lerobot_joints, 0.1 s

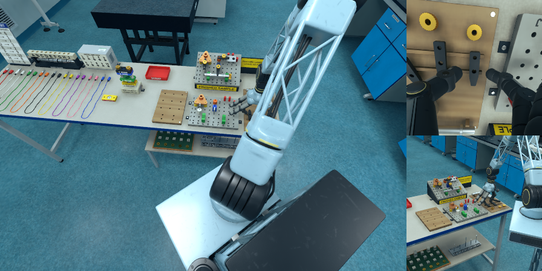R joints 64 40 13 118 -17 24 -90, 406 -451 52, 1 2 -100, 61 79 2, 40, tips 0 -33 176, 30 122 159, 0 31 178, -30 122 159. Torso joints 625. Camera -2 165 876, 44 -29 -85, -55 -83 0
{"j1.pos": 63.8, "j2.pos": 40.4, "j3.pos": 12.9, "j4.pos": 117.6, "j5.pos": -17.3, "j6.pos": 24.2, "j7.pos": -90.3, "grip.pos": 26, "thumb_x.pos": 0.0, "thumb_y.pos": -32.9, "thumb_z.pos": 175.8, "index_x.pos": 30.3, "index_y.pos": 122.1, "index_z.pos": 159.4, "middle_x.pos": 0.0, "middle_y.pos": 30.7, "middle_z.pos": 178.2, "ring_x.pos": -30.3, "ring_y.pos": 122.0, "ring_z.pos": 159.4, "t1.pos": 625.4}

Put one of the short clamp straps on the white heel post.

{"j1.pos": 63.4, "j2.pos": 41.0, "j3.pos": 12.6, "j4.pos": 117.5, "j5.pos": -17.5, "j6.pos": 23.6, "j7.pos": -90.0, "grip.pos": 22, "thumb_x.pos": 0.0, "thumb_y.pos": -28.9, "thumb_z.pos": 175.9, "index_x.pos": 30.3, "index_y.pos": 125.4, "index_z.pos": 156.1, "middle_x.pos": 0.0, "middle_y.pos": 26.2, "middle_z.pos": 178.2, "ring_x.pos": -30.3, "ring_y.pos": 125.0, "ring_z.pos": 156.5, "t1.pos": 625.3}
